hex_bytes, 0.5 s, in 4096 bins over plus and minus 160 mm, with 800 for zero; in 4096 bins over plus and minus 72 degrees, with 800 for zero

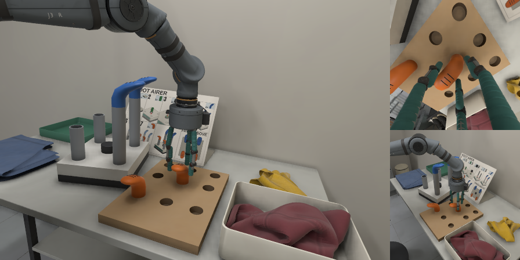R -11 344 689, 1 100 0, 32 -1 95, 66. Base. Camera 430, 2 30 95, 100 -8 0

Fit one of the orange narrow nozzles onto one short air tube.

7FE802813800800800AE1800800800
